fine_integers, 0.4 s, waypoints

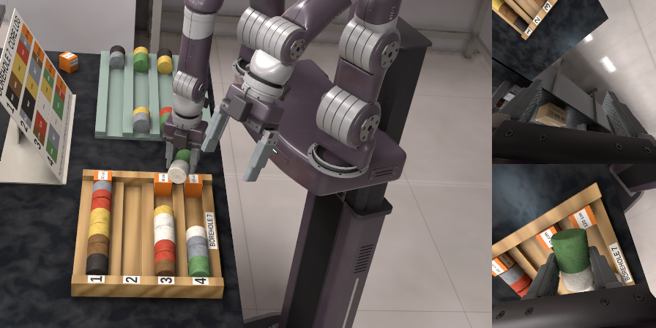R 278 -107 973, 0 -2 -100, -79 61 -1, 47. L 379 298 1294, 37 13 -92, -32 95 0, 94. Base. Camera 922 1259 2080, -42 -70 -58, -89 43 13
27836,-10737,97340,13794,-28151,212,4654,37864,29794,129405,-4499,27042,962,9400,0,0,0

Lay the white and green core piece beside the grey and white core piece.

28067,-1019,95661,17972,-25769,47,3345,37929,29945,129347,-4493,27041,913,9400,14,20,1
